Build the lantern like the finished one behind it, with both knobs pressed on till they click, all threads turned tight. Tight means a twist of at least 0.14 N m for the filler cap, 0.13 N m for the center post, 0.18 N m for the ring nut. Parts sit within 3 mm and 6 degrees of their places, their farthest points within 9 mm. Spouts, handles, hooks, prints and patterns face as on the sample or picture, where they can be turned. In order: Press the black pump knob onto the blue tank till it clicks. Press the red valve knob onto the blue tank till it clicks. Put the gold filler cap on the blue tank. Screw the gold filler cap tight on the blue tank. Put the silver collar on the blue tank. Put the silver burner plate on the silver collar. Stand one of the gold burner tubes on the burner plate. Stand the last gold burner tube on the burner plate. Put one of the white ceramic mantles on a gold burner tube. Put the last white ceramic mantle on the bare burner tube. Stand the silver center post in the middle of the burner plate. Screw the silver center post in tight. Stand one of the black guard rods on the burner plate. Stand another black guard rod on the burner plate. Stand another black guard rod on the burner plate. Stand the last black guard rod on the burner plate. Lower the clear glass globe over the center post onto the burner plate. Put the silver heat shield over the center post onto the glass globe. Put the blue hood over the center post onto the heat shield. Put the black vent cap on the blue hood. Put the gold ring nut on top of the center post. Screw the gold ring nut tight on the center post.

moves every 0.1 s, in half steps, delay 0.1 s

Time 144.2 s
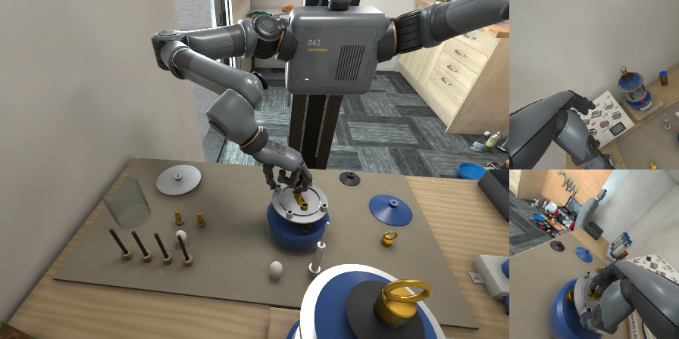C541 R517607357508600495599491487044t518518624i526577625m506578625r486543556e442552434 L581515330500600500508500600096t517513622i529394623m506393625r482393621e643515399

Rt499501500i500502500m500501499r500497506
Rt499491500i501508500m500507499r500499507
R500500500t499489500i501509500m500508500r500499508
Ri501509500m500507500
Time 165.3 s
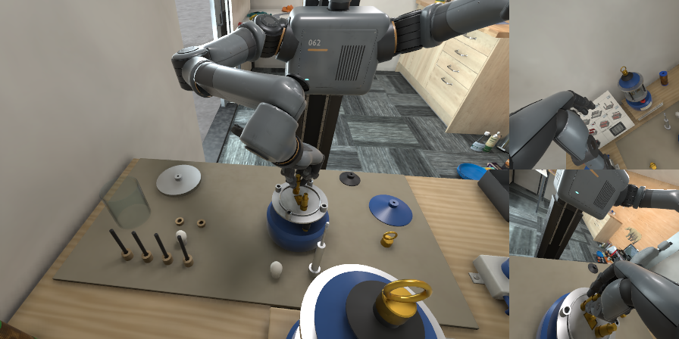C541 R523603356503600505577494563006t516536624i525559625m506557625r486542557e461556410 L581515330500600500508500600096t517513622i529394623m506393625r482393621e643514399

Rt503510497i499493498m500495498
hold
Rt502511497
hold
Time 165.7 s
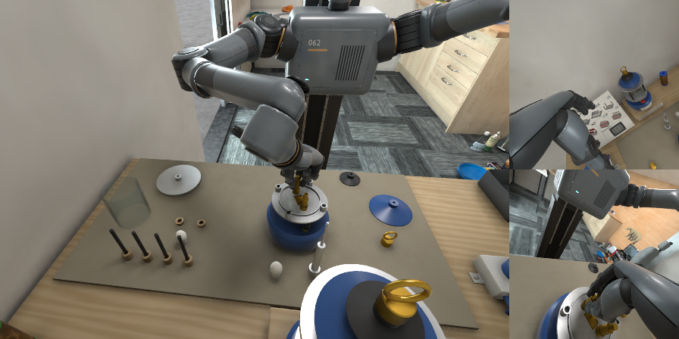C541 R523603356503600505577494563006t517536624i525559625m506557625r486542557e461557410 L581515330500600500508500600096t517513622i529394623m506393625r482393621e643515399

R500502500
R500508500
R500510500t501506498i500496499m500498499
Rt500500499i500499500m500499500
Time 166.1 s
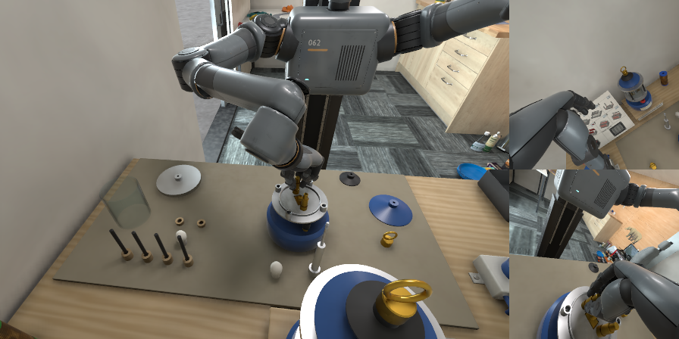C541 R523605356503600505577494563006t517536624i525559625m506557625r486542557e461557410 L581515330500600500508500600096t517513622i529394623m506393625r482393621e643515399

Rt500499500i500501500m500501500
Rt500499500i500502500m500502500
Rt500498500i500503500m500503500
Rt500498500i500503500m500503500
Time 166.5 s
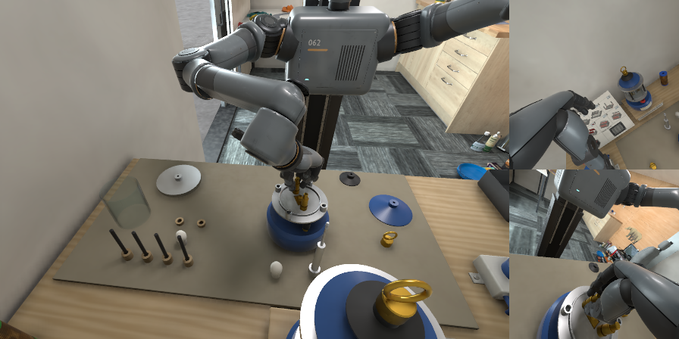C541 R523605356503600505577494563010t517533624i525561625m506558625r486542557e461557410 L581515330500600500508500600096t517513622i529394623m506393625r482393621e643515399

Rt500492500i501507500m500508500r500499504
Rt500492500m500509500r500498506
R500500502r500498507
Rr500499505
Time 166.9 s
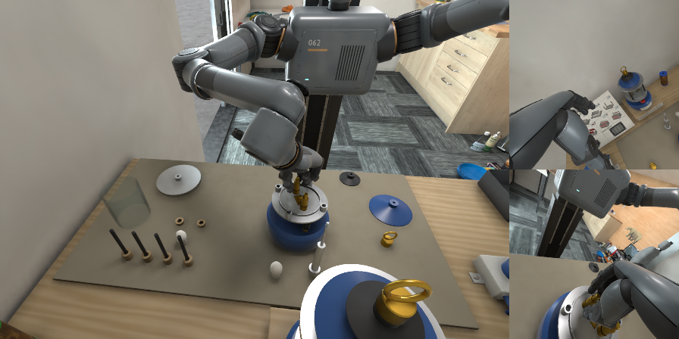C541 R523605356503600505577494563025t517526624i525568625m506567625r487541561e461557410 L581515330500600500508500600096t517513622i529394623m506393625r482393621e643515399

Rr500500504
hold
hold
Rr500500501
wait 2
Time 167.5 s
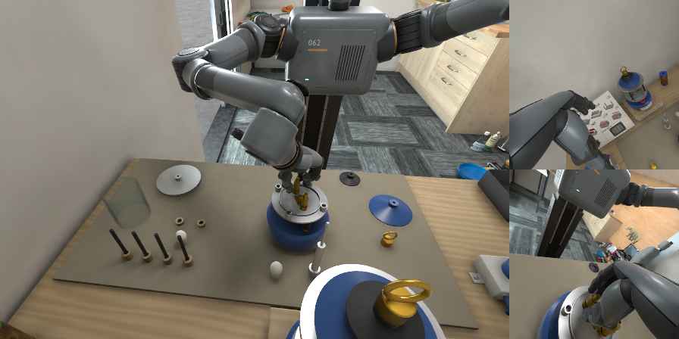C541 R523605356503600505577494563028t517525624i525569625m506569625r487540566e461557410 L581515330500600500508500600096t517513622i529394623m506393625r482393621e643515399

R500478500
R500456498500502500500
R495440487500506500500e503468495
R489440472500514500500t500499500i500501500m500501500
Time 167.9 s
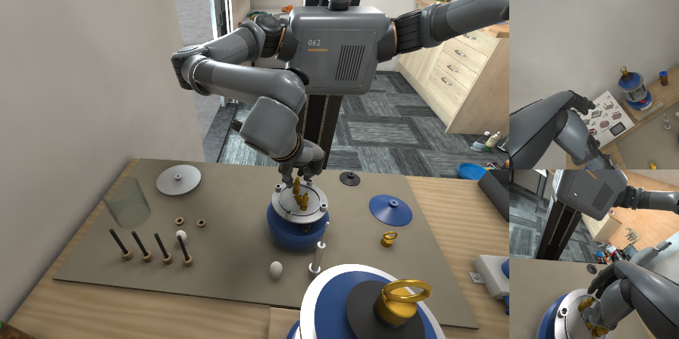C541 R522599356503600505578494562028t517525624i525569625m506569625r487540567e461556410 L581515329500600500508500600096t517513622i529394623m506393625r482393621e643514399

R482460449498524502500t500493500i501507500m500507500
R476486430498532502500
R474500422497536503500i501506499
R472502420497538503500
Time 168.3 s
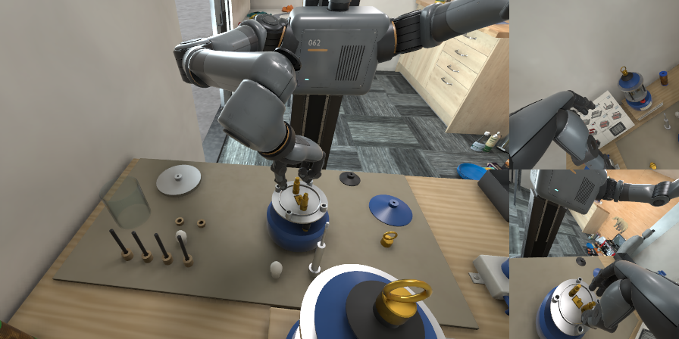C541 R518592343503600504589496546039t517519624i526575625m506575625r487540567e464551408 L581515330500600500508500600096t517513622i529394623m506393625r482393621e643515399

R474502422497538503500
R474506422495536503500e535488476
R475526426495534503500
R476544432497532503500
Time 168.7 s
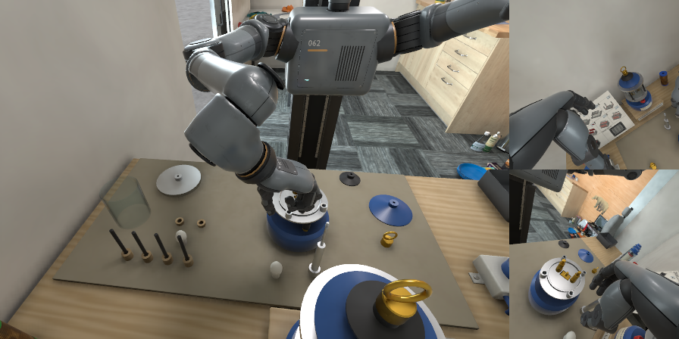C541 R512593326501600502598498520042t517518624i526576624m506576625r487540567e471550403 L581515330500600500508500600096t517513622i529394623m506393625r482393621e643515399

R485566452497522503500
R492578473496512501500
R495584489
R497580497
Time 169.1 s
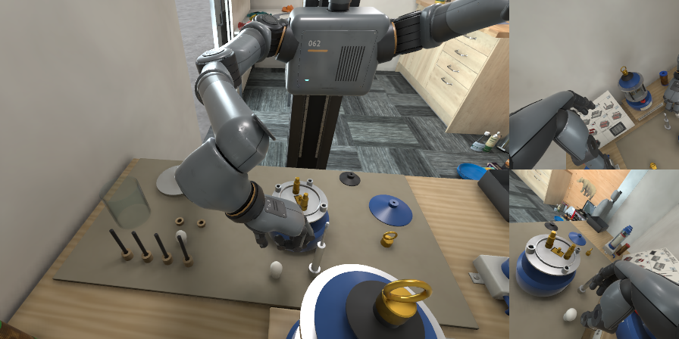C541 R509608318501600501600499506042t517518624i526576624m506576625r487540567e478554400 L581515329500600500508500600096t517513622i529394623m506393625r482393621e643515400

R500564500
R502546500
R502524500e506502501
hold
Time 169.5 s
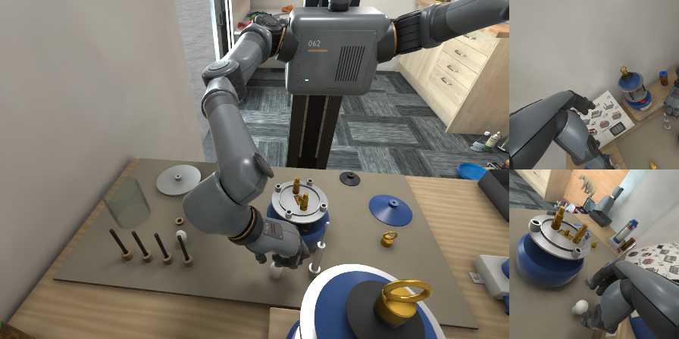C541 R509621317501600500600499506042t517518624i526576624m506576625r487540567e481561399 L581515329500600500508500600096t517513622i529394623m506393625r482393621e643515399

hold
hold
hold
hold
hold
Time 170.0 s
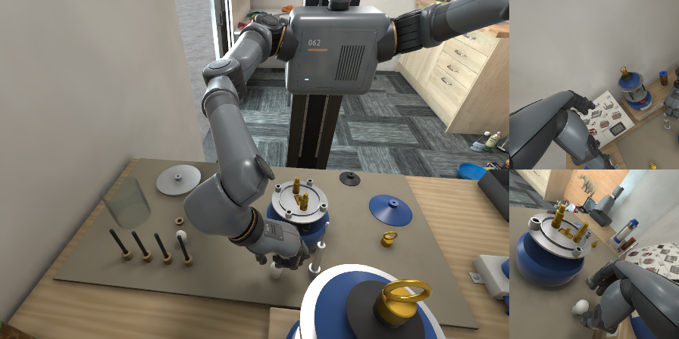C541 R509621317500600500600500506042t517518624i526576624m506576625r487540567e481560399 L581515329500600500508500600096t517513622i529394623m506393625r482393621e643515399

hold
R498518502
R497538503
R498550502
R498550500t500503499i500498500m500497499
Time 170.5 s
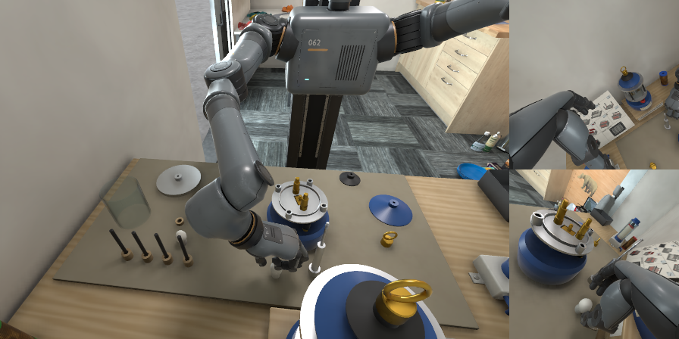C541 R509625318500600500600500506042t517518624i526576624m506576625r487540567e482562399 L581515330500600500508500600096t517513622i529394623m506393625r482393621e643515399

R500542498500500502500t500505499i500499500m500498499
R502528500t500509499i500498500m500497499r500500499
R502514500t500501500i500497500m500499500r500499500
Rt500502500i500498500m500499500r500500499
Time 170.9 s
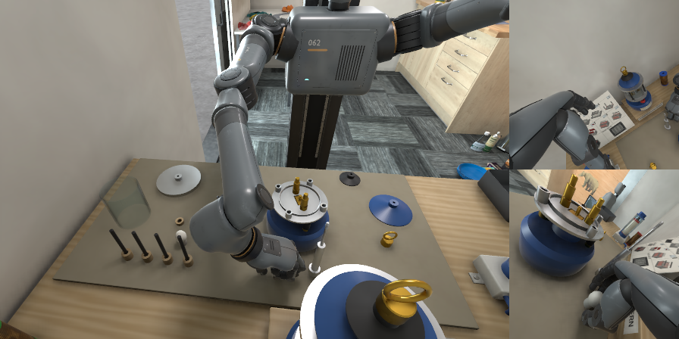C541 R509634318500600500600500506036t517522623i526575624m506573624r487540567e488565398 L581515329500600500508500600096t517513622i529394623m506393625r482393621e643514399

Rt500497500r500500501
Rt500502500r500501500
Rt500506499i500498500m500498500r500500498
Rt500503500i500496500m500496500r500500501
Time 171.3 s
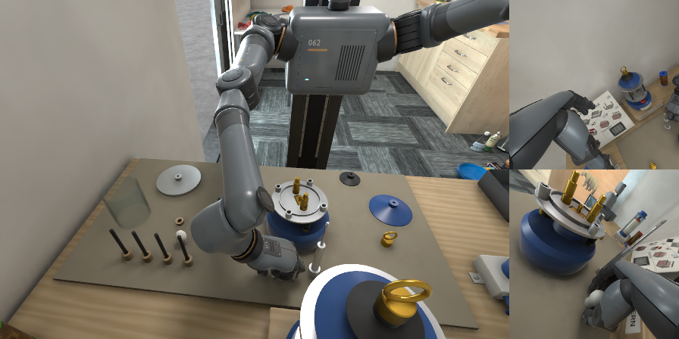C541 R509635318500600500600500506033t517524623i526573624m506573624r487541566e489566397 L581515330500600500508500600096t517513622i529394623m506393625r482393621e643514399

Rt500503500r500500501
Ri500496501m500496501
Rt500502500i500496500m500496500
Rt500502500i500495500m500496500
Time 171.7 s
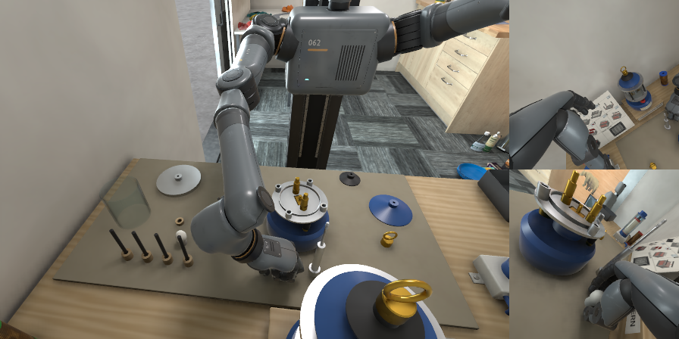C541 R509635318500600500600500506025t517527623i525569625m506568625r487541567e489566397 L581515330500600500508500600096t517513622i529394623m506393625r482393621e643514399

Rt500502501i499494500m500495500
Rt500502500m500496500
Rt500503500i500495500m500495500
Rt500505500i499494500m500495500
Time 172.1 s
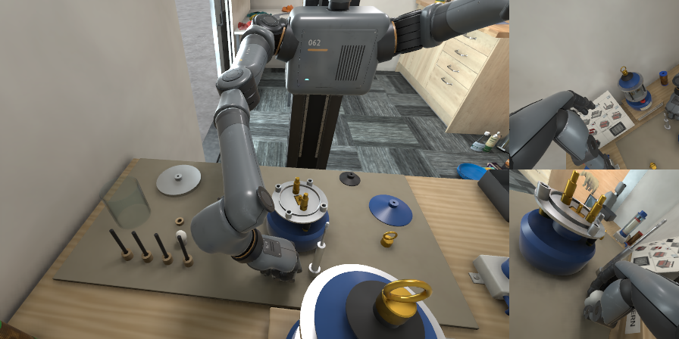C541 R509635318500600500600500506017t517530624i525562625m506563624r487541567e489566397 L581515330500600500508500600096t517513622i529394623m506393625r482393621e643514399

Ri499494499m500495500
Rt500499500i500499499m500495500
Rt500504499i500497499m500499499r500500499
Rt501509497i500495498m500498498r500500497
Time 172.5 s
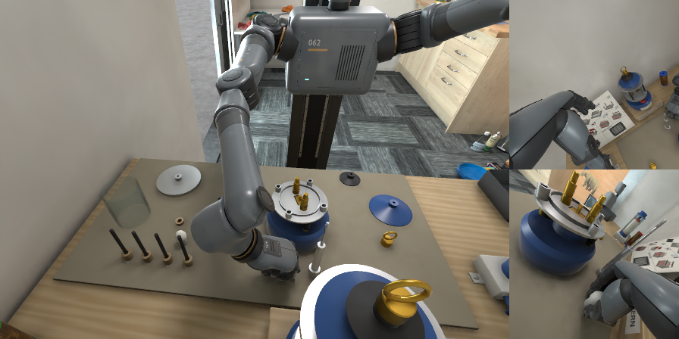C541 R509635318500600500600500506013t517529624i525560625m506558625r487541567e489566397 L581515330500600500508500600096t517513622i529394623m506393625r482393621e643514399

hold
Rm500497499r500500497
Rr500500497
Rr500500497
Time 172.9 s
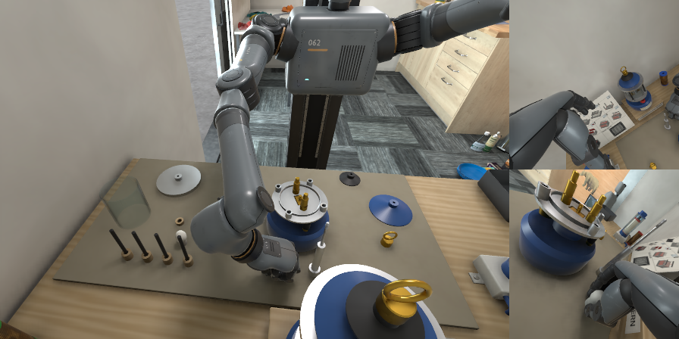C541 R509635318500600500600500506011t517532623i525559625m506559624r487541564e489566397 L581515330500600500508500600096t517513622i529394623m506393625r482393621e643515399

Rr500500497
hold
Rr500500497
hold
hold
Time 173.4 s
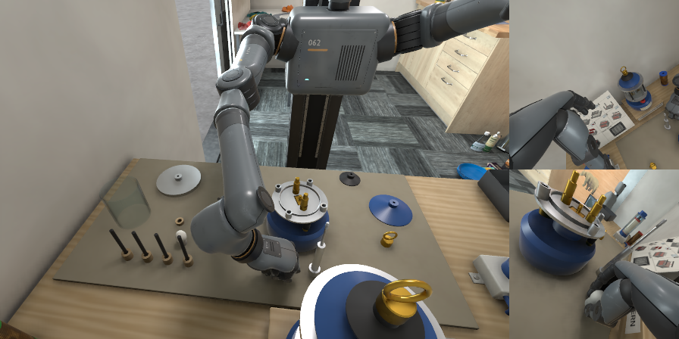C541 R509635318500600500600500506011t517532623i525559625m506559625r487541559e489566397 L581515330500600500508500600096t517513622i529394623m506393625r482393621e643514399

R500478500r500501499
R500452502
R498424502
R498406502r500501499e461462511
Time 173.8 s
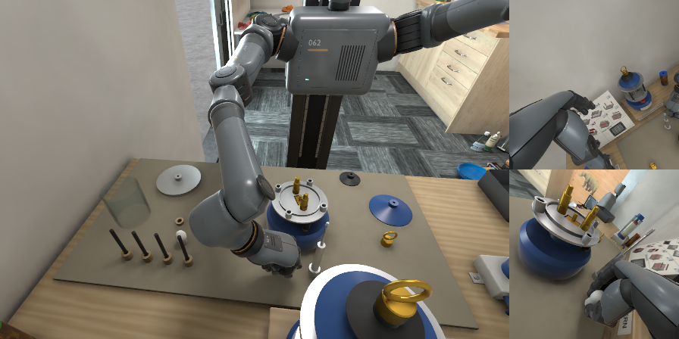C541 R509628318499600500600501506011t517532623i525559625m506559625r487541558e485564398 L581515329500600500508500600096t517513622i529394623m506393625r482393621e643514399

R501394504e467452507
R505394511e465450510
R511398530502496500500
R518410553502492498500
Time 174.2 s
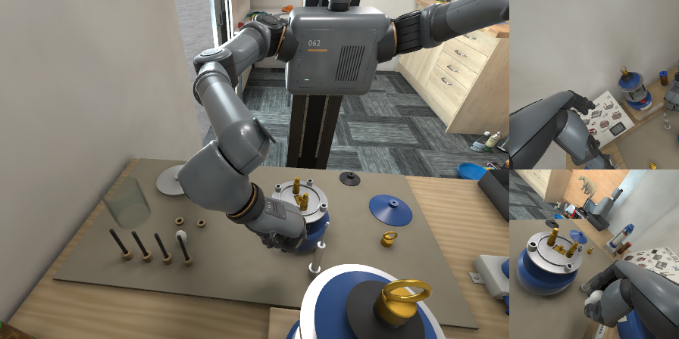C541 R510605319499600500600501506011t517532623i525559625m506559625r486542557e476555400 L581515329500600500508500600096t517513622i529394623m506393625r482393621e643515399

R525432576500488498500t500508498i500495499m500496498
R531452593502486500500t500509498i500494499m500495498
R535464601502484500500t501510498
R537470600502484500500e450484544
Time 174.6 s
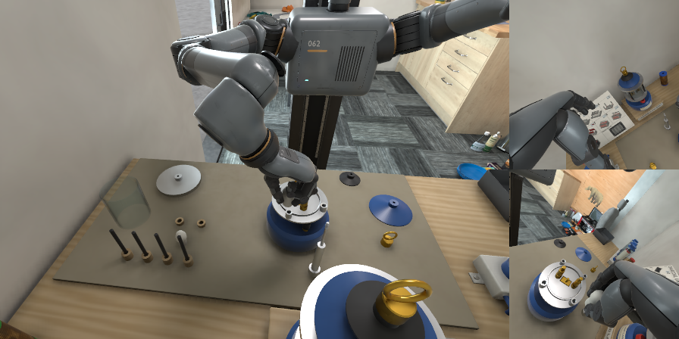C541 R516591336500600500599501515011t517532623i525559625m506559624r486542557e462550409 L581515330500600500508500600096t517513622i529394623m506393625r482393621e643515399

R534478595502486500500t501510497e458482542
R529490582502488498500
R521512555502490498500
R510528524
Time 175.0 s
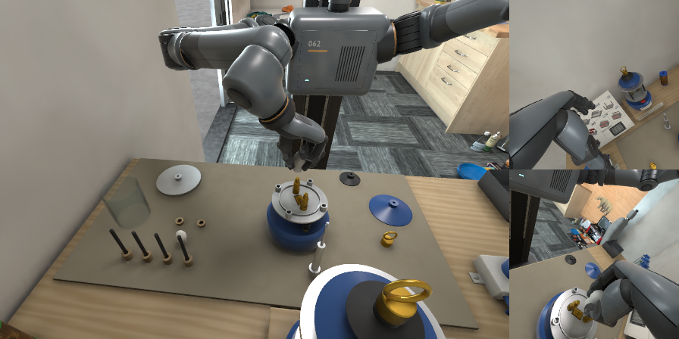C541 R522587355500600499597501525010t517532623i525559625m506559624r486542557e453547418 L581515330500600500508500600096t517513622i529394623m506393625r482393621e643515399

R503526505t500508498m500496498r500501499
R502510500502500500500t500507498i500495498m500497498
hold
Rm500497499r500500501
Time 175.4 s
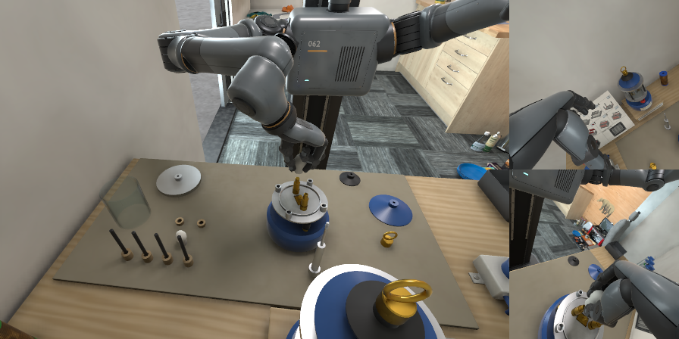C541 R523591357500600500596500526011t517532623i525559625m506559624r486543556e452548419 L581515329500600500508500600096t517513622i529394623m506393625r482393621e643515399

Ri500496499
hold
hold
hold
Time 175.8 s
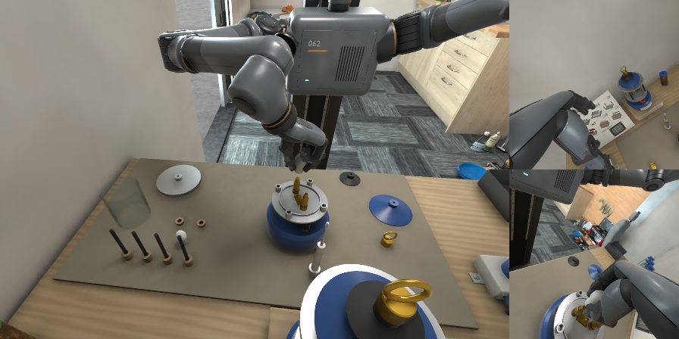C541 R523591357500600500596500526011t517532623i525559625m506559624r486543557e452548419 L581515330500600500508500600096t517513622i529394623m506393625r482393621e643515400

hold
hold
R498512498502500498500
R498524498501500496500
R498524498501500496500
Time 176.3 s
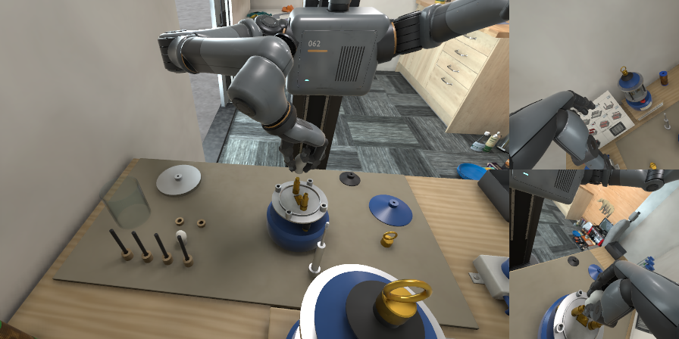C541 R523592357501600501596499526011t517532623i525559625m506559624r486543557e452549419 L581515330500600500508500600096t517513622i529394623m506393625r482393621e643515400

R500520500
R500516500
R500516502
hold
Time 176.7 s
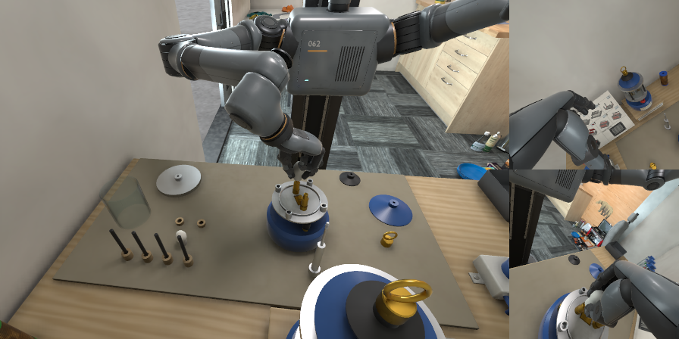C541 R523597357503600501596497526011t517532623i525559625m506559624r486543557e451551420 L581515330500600500508500600096t517513622i529394623m506393625r482393621e643515400

hold
R500500500
hold
hold
R500506500
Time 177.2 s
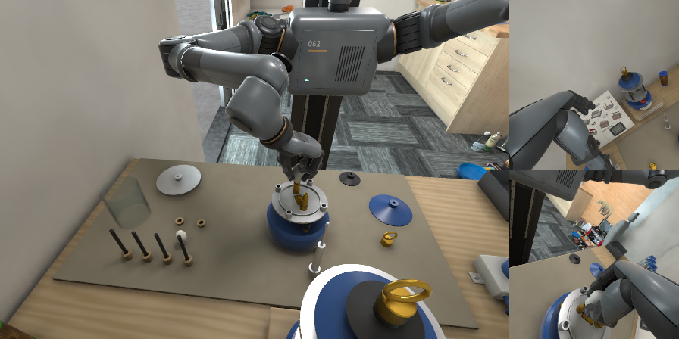C541 R523598357503600501596497526011t517532623i525559625m506559624r486543557e451552420 L581515330500600500508500600096t517513622i529394623m506393625r482393621e643515400

R498514500t501505499i500497499m500497499
R498512500t500502500i500499500m500499500
Rt500499500i500501500m500501500
Rt500499500m500502500
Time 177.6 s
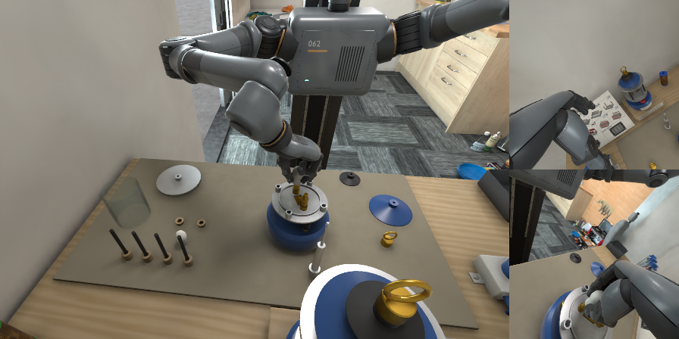C541 R523600357503600501596497526012t517531624i525560625m506559625r486543557e451552420 L581515330500600500508500600096t517513622i529394623m506393625r482393621e643515400

Rt500498500i500502500m500502500
Rt500498500i500503500m500503500
Rt500495500i501508500m500507500r500499501
Rt500490500i501512500m500511500r500499505
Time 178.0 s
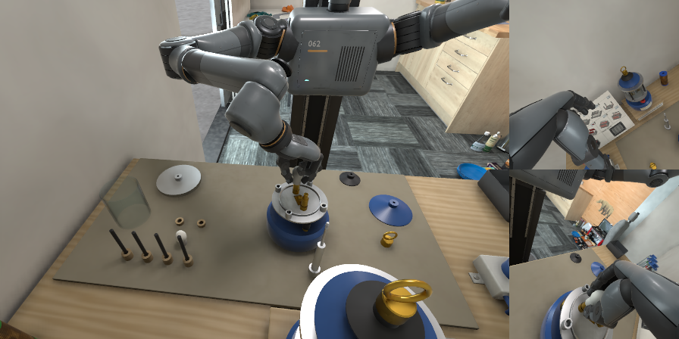C541 R523600357503600501596497526017t517529624i525562625m506562625r486543557e451553420 L581515330500600500508500600096t517513622i529394623m506393625r482393621e643515400

Rt500493500i501509500r500498507
Rr500498507
hold
Rr500499503
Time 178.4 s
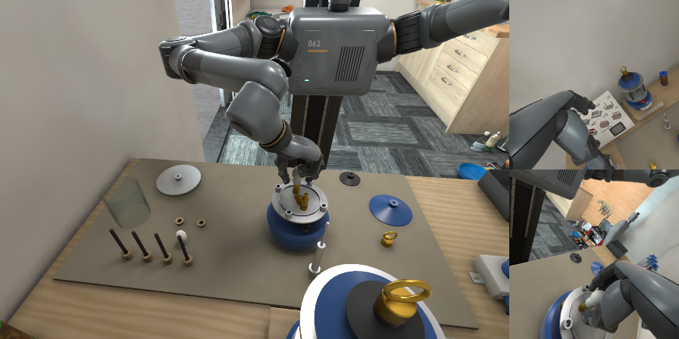C541 R523600357503600501596497526034t517522624i526572625m506572625r487541565e451553420 L581515330500600500508500600096t517513622i529394623m506393625r482393621e643515400

hold
Rr500500501
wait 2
R500478500
R500454500e500478502
R498430500e500466502
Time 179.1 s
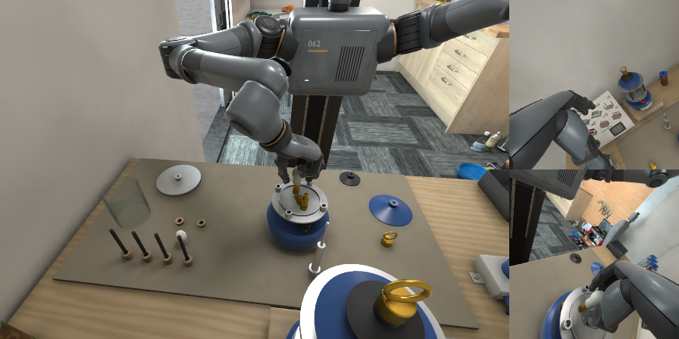C541 R523598357503600501596497526035t516521624i526572625m506572625r487540567e451552420 L581515329500600500508500600096t517513622i529394623m506393625r482393621e643515400

R489420498t500498500i500502500m500502500
R460448488500504500500t500496500i500504500m500504500
R428488479500506500500
R411526477500508500500
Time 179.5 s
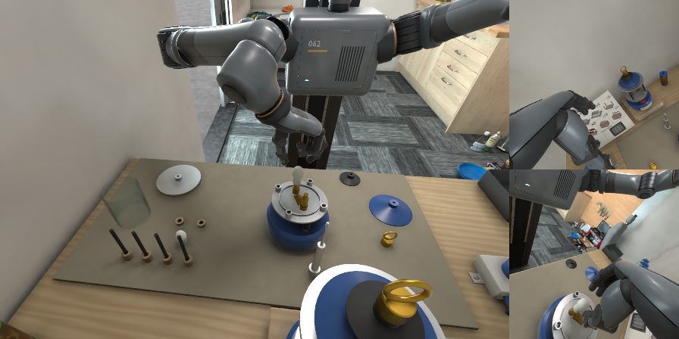C541 R519584356503600501597497525038t516520624i526574625m506574625r487540567e451546421 L581515330500600500508500600096t517513622i529394623m506393625r482393621e643515400

R408546476500508500500
R408554476500508502500e489512513
R412554475500508502500e494508508
R413552477498508502500
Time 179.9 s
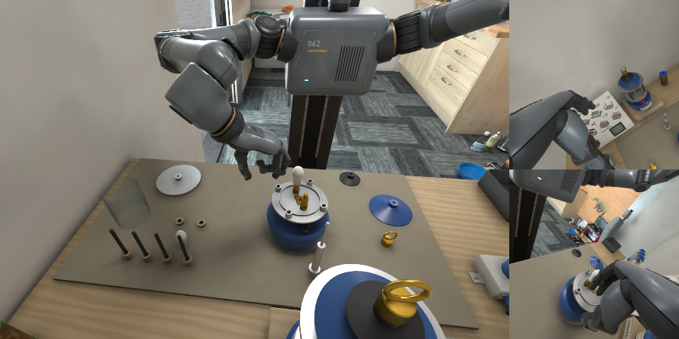C541 R499593350503600501598497519042t516517624i526576625m506576625r487540567e448549425 L581515330500600500508500600096t517513622i529394623m506393625r482393621e643515399

R411554477498506502500
R410552475498506502500
R410554475500508502500
R410552475500508502500
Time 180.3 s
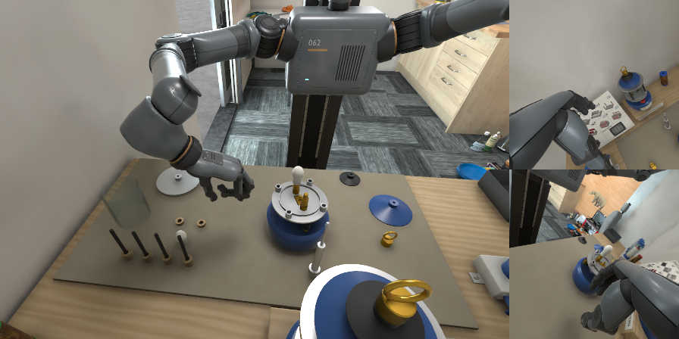C541 R480604345502600500599498514043t516517624i526576625m506576625r487540567e448553425 L581515330500600500508500600096t517513622i529394623m506393625r482393621e643515399

R415552476498508502500
R421548477498508502500
R428542479498506502500
R443532482498504502500
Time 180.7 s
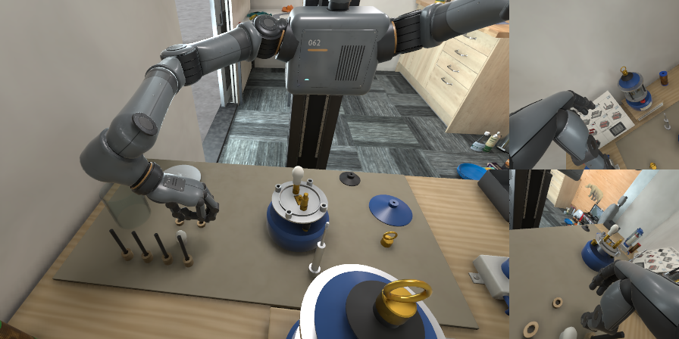C541 R461616340501600501600499508043t516517624i526576625m506576625r487540567e452558420 L581515330500600500508500600096t517513622i529394623m506393625r482393621e643515399

R462520488
R482508494498502502500
hold
hold
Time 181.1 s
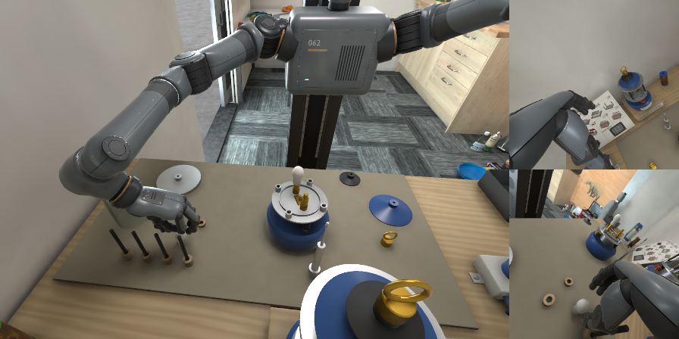C541 R452621338501600500600499506043t516517624i526576625m506576625r487540567e458560413 L581515329500600500508500600096t517513622i529394623m506393625r482393621e643515399

R500500500
hold
hold
hold
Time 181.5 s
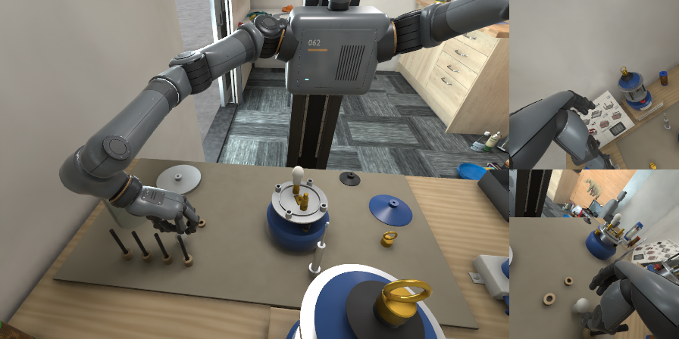C541 R452621338500600500600500506043t516517624i526576625m506576625r487540567e458560413 L581515330500600500508500600096t517513622i529394623m506393625r482393621e643515399

hold
hold
R503518503
R505538505e503510495
R503548503502500500500e515514486
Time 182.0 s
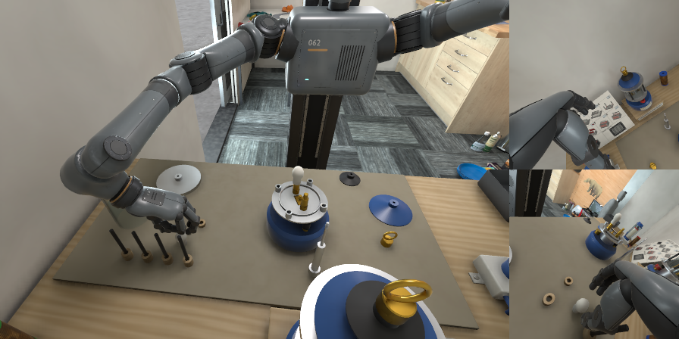C541 R452622338500600500600500506043t516517624i526576625m506576625r487540567e458561414 L581515330500600500508500600096t517513622i529394623m506393625r482393621e643515399

R500548500t500504500i500496499m500497500
R500542500m500498500
R500530500t501508499i500495499m500497499r500500498
R500516502t500501500i500500501m500499500r500501500
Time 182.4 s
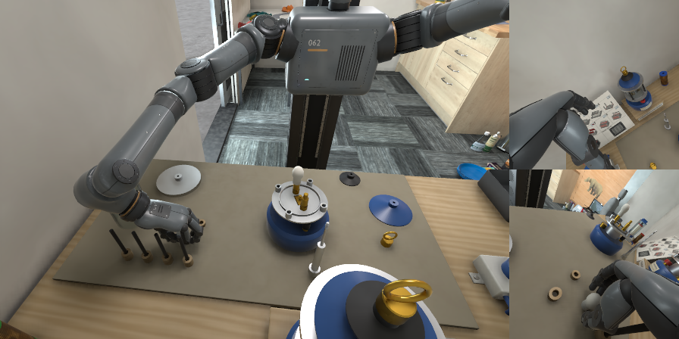C541 R453633338500600501600500506038t516520624i526573624m506574625r487540567e462564411 L581515329500600500508500600096t517513622i529394623m506393625r482393621e643515399

Rt500504499i500499500m500497499r500500499
Rt500498500i500501500m500499500r500500501
Rt500501500i500496499m500498500
Rt500502501i500496500m500496501
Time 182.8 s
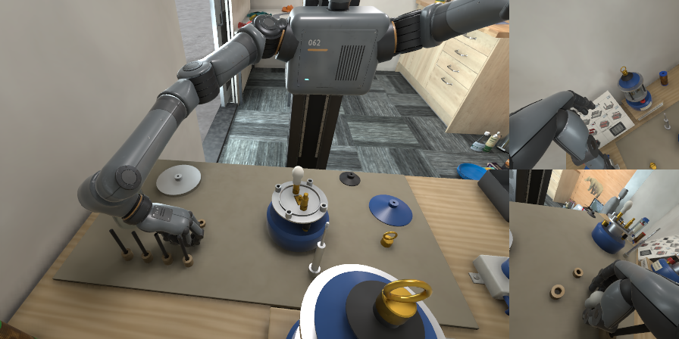C541 R453635339500600500600500505032t517524623i526572625m506572624r487540566e463565410 L581515330500600500508500600096t517513622i529394623m506393625r482393621e643514399

R500500498
Rt500504500i500496500m500495500
Rt500505500i500496500m500494500
Ri500496500
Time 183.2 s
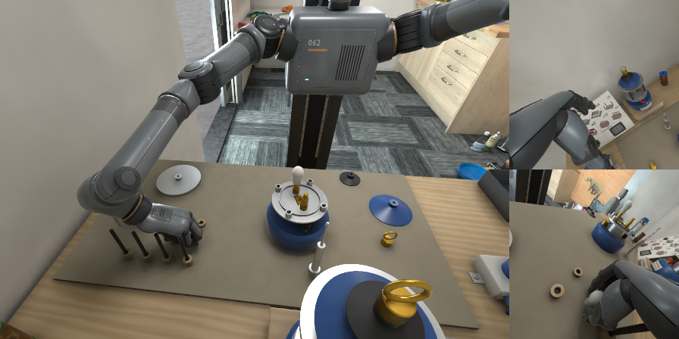C541 R453635338500600500600500506026t517526624i525568624m506568625r487540566e464565410 L581515330500600500508500600096t517513622i529394623m506393625r482393621e643515399

Rt500504500i500496500m500495500
Rt500504500i500496500m500494500
Rt500504500i500496500m500494500
Rt500504500i500496500m500494500
